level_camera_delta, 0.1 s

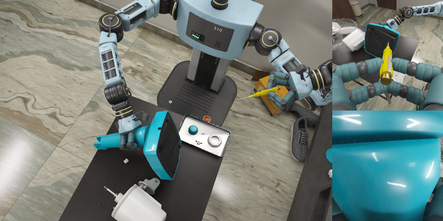R -42 1058 397, 38 53 -76, -47 -60 -65, 17, tips 19 -18 109, 19 15 108, -19 9 106, -19 -10 106. L 346 813 494, -88 46 -11, -8 8 99, 6, tips 19 10 107, 19 -12 107, -19 -5 108, -19 5 108. Camera 1157, 4 88 47, 100 -5 0

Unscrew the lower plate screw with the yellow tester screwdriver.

R499474503502499497485t500508495i500485487m500487484r500512488 L483505512485520500494t500487489i497519483m500520480r500480480
